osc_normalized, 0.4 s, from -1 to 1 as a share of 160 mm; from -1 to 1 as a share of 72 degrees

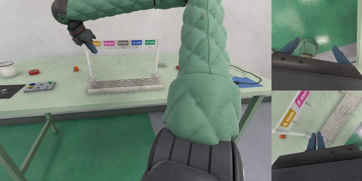R 618 -616 214, -4 -56 -83, -99 14 -4, 6. L 678 -73 162, 0 0 -100, 0 -100 0, 110. Camera 102 -84 407, 39 -76 -52, -89 -46 1

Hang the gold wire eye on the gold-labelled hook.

[0.142, -0.148, 0.026, -0.068, 0.356, 0.492, 0.92, 0.001, -0.001, -0.001, 0.000, 0.000, 0.000, -1.00]
